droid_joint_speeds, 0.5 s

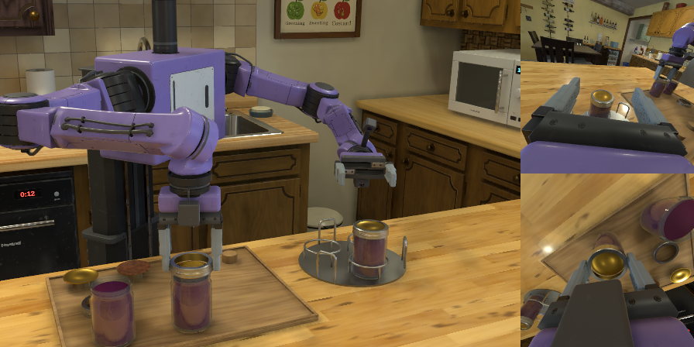R joints 112 86 69 94 56 111 -148, 453 -520 1044, 0 0 -100, -87 -49 0, 70. L joints 75 28 87 84 44 -16 40, 614 -96 1096, 41 -91 0, -91 -41 0, 94. Torso joints 823. Camera 969 -1311 1471, -43 86 -28, 89 45 1

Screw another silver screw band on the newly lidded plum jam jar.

[-0.03, -0.01, -0.02, 0.00, 0.03, -0.07, 0.04, 0.40, 0.00, -0.01, -0.01, -0.01, 0.00, -0.01, 0.01, 0.00, 0.000]
